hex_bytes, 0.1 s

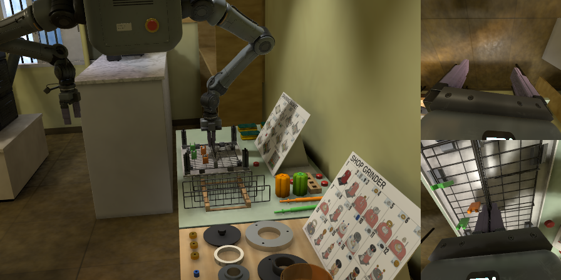R -23 668 1803, 0 100 -1, 100 0 10, 8. L -630 491 1721, 0 100 0, 10 0 100, 94. Base. Camera 742, -2 34 94, 100 4 0

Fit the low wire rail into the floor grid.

7FE7FE81F800800800FFF800800800800800800000800800800
